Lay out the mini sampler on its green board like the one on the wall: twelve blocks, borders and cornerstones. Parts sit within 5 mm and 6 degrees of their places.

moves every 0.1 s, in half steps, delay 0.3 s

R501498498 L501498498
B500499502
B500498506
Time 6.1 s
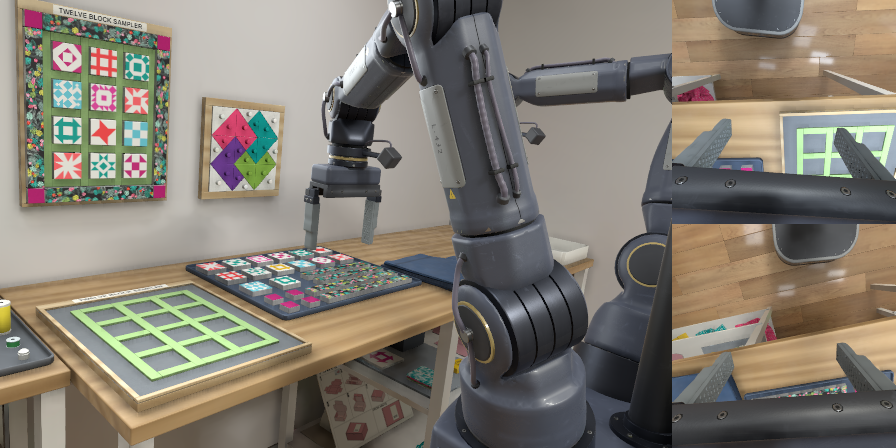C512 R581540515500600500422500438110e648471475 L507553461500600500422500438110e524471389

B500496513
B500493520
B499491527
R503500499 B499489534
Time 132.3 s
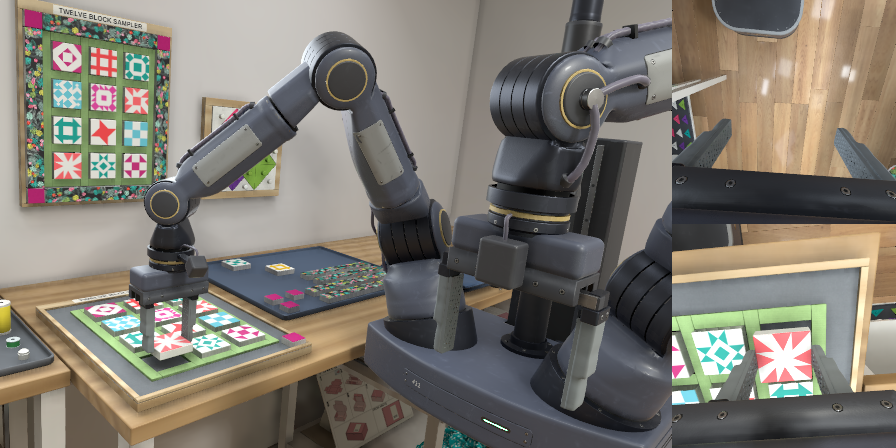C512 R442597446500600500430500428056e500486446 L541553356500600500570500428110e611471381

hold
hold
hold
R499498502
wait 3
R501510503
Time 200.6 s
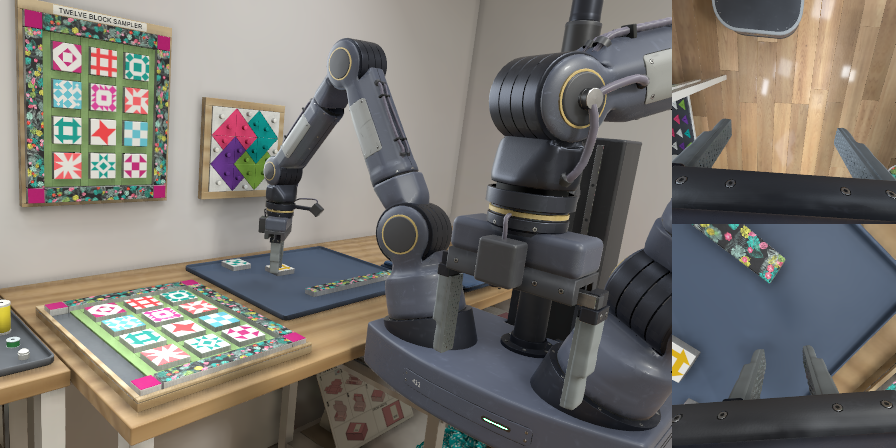C512 R476593554500600499500499400039e508477513 L541553356500600500570500428110e611471380

R570504548501462498500
R575504546501462498500
R580504542502462501500
R583506539500460500500
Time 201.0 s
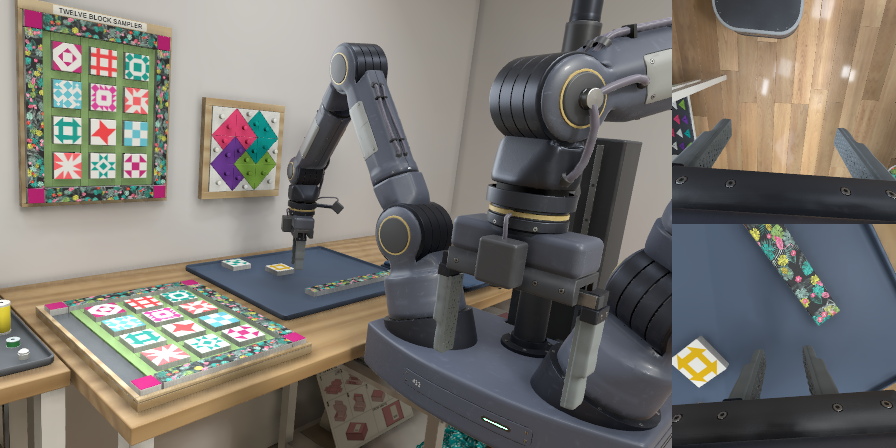C512 R489594565500600500527500404039e510478516 L541553356500600500570500428110e611471380

R588510534500460500500
R589512528500462500500
R585514522500466500500
R574516517500470500500
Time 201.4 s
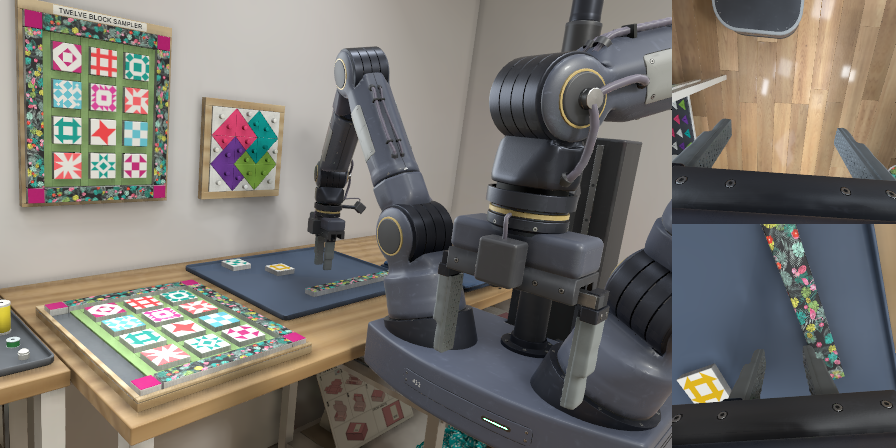C512 R505595573500600500552500415039e512479521 L541553356500600500570500428110e611471380

R555518511500478500500
R539518508500486500500
R521512503
R508504502503498499500
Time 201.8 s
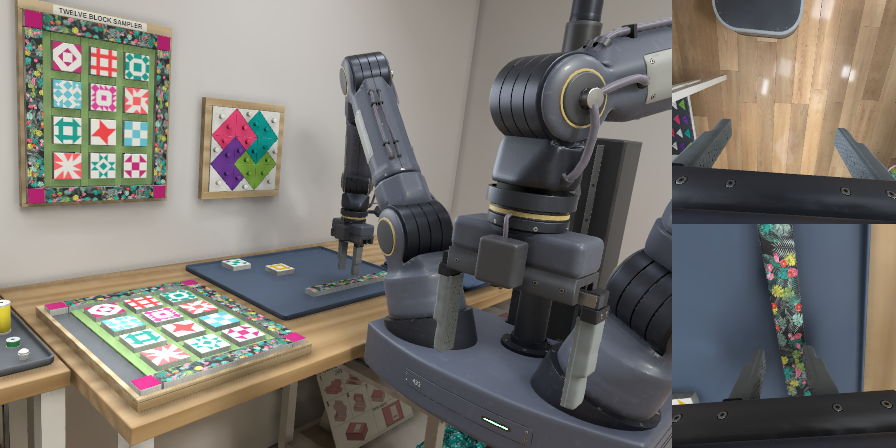C512 R520599577500600499569500427039e514482526 L541553356500600500570500428110e611471380

hold
hold
R500508500
R500518500
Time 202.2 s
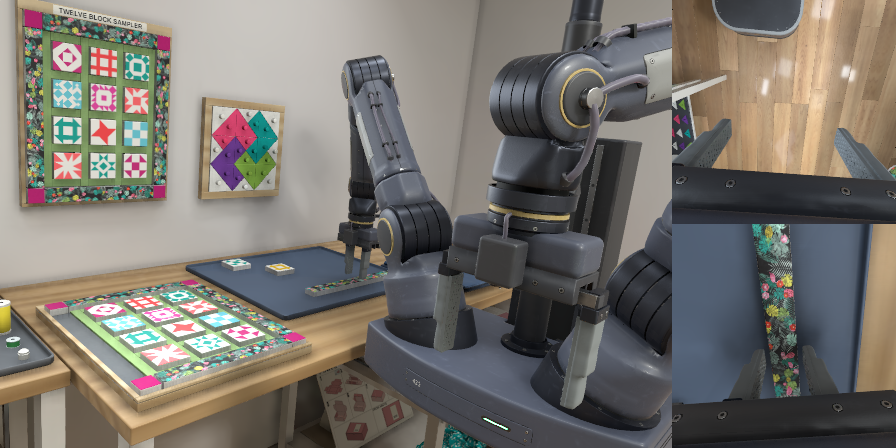C512 R522601578500600500571500429039e515482527 L541553356500600500570500428110e611471380

R500522500
R501518498
R503512499
hold
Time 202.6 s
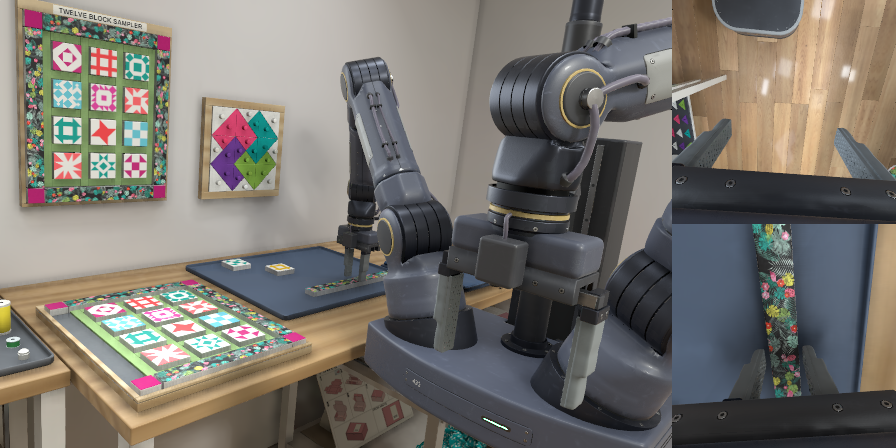C512 R522604578500600500571500429039e514484529 L541553356500600500570500428110e611471380

hold
R500498500500498500484
hold
hold
hold
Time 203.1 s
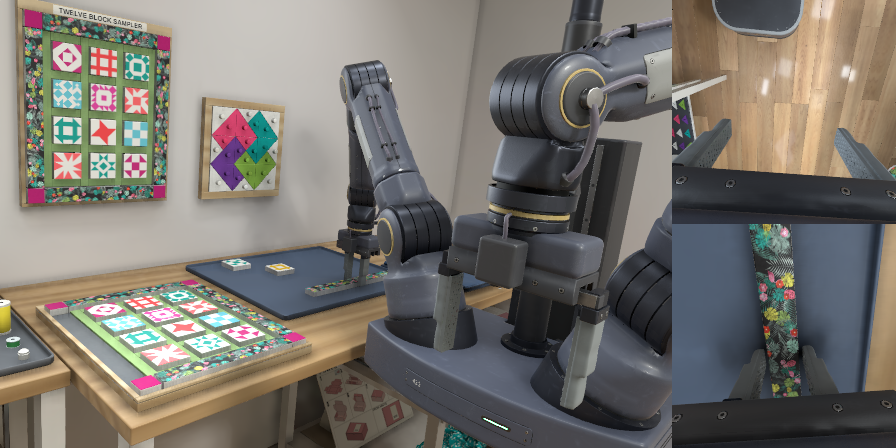C512 R522605578500600500571500429039e514485530 L541553356500600500570500428110e611471380

hold
hold
hold
R501498498499500502504
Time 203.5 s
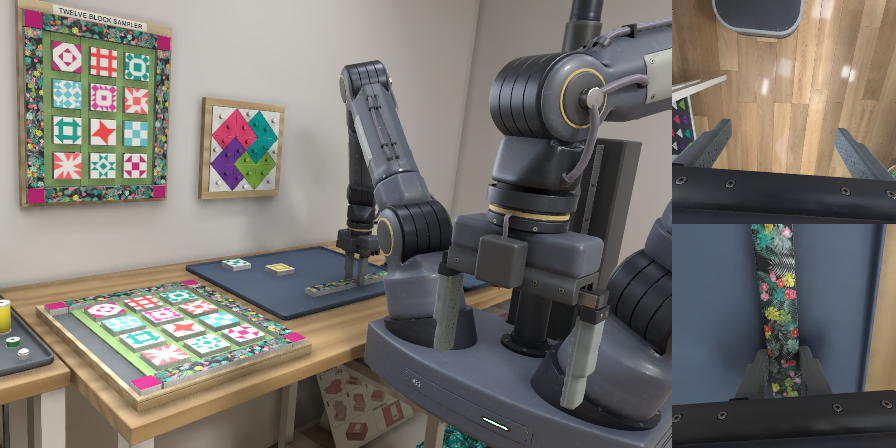C512 R522605578500600500571500430031e514485530 L541553356500600500570500428110e611471380

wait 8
R501500498
hold
hold
R501474498
R497450496500502500500
R485446481500508500500
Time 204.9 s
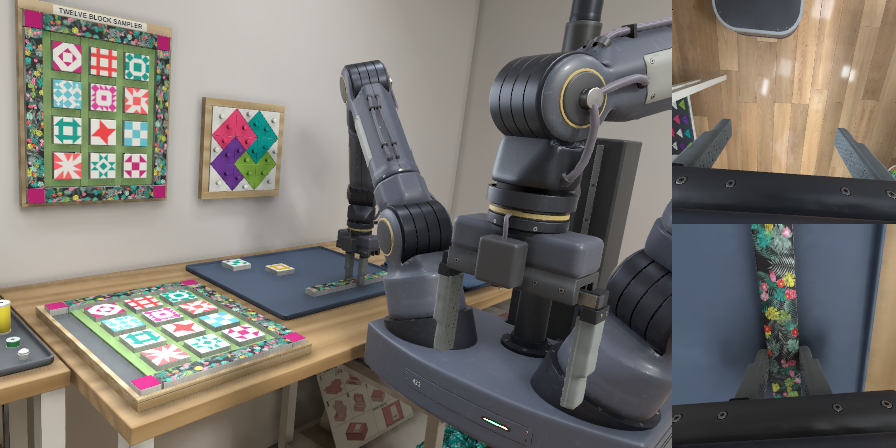C512 R522605578500600501571500430031e514484530 L541553356500600500570500428110e611471380

R467462459500514500500
R444472437500522500500
R429478423500528500500
R422484415499532502500
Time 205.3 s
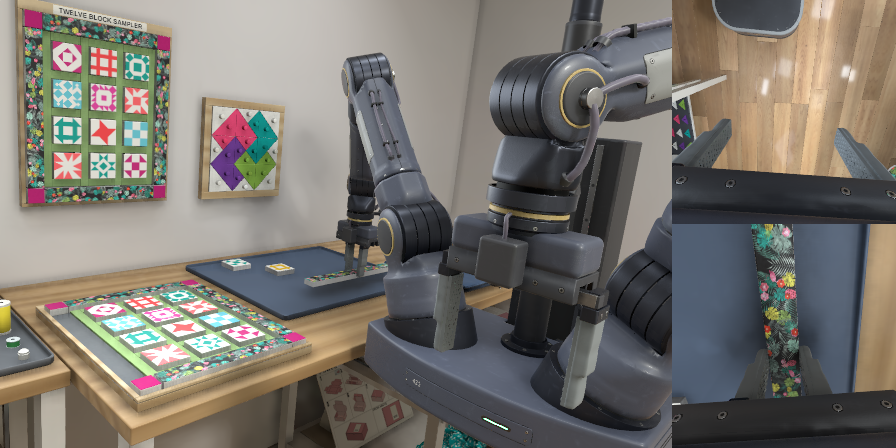C512 R520597575500600500569500427031e515479522 L541553356500600500570500428110e611471380

R423488413499532502500
R421490412499532502500
R420492409500534500500
R421492412499534502500
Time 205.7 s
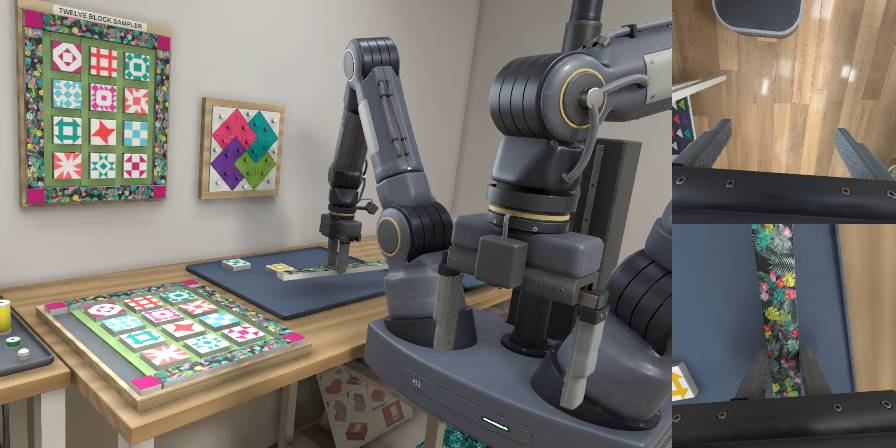C512 R506593559500600501553501415031e516473510 L541553356500600500570500428110e611471380

R419494411499534502500
R419494411499534502500
R423496413499532502500
R421496412499534502500
